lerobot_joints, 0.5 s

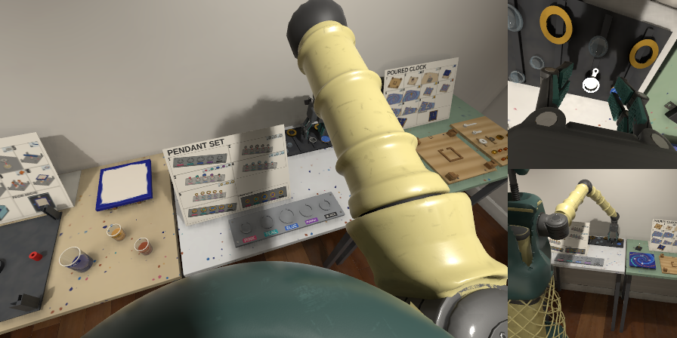R joints 104 5 -30 70 42 -45 -43, 844 -518 884, -1 0 -100, -3 -100 0, 72. Torso joints 794. Base. Head -16 51. Camera 123 -22 1637, 60 -17 -78, -28 -96 0
{"j1.pos": 104.5, "j2.pos": 4.7, "j3.pos": -30.1, "j4.pos": 70.4, "j5.pos": 41.7, "j6.pos": -44.8, "j7.pos": -43.4, "grip.pos": 64, "t1.pos": 794.0, "forward.pos": 0.0, "left.pos": 0.0, "turn_left.pos": 0.0, "pan.pos": -16.1, "tilt.pos": 51.1}

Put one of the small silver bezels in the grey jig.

{"j1.pos": 105.0, "j2.pos": 4.7, "j3.pos": -29.9, "j4.pos": 72.4, "j5.pos": 42.5, "j6.pos": -43.6, "j7.pos": -42.4, "grip.pos": 39, "t1.pos": 794.0, "forward.pos": 0.0, "left.pos": 0.0, "turn_left.pos": 0.0, "pan.pos": -16.2, "tilt.pos": 51.1}
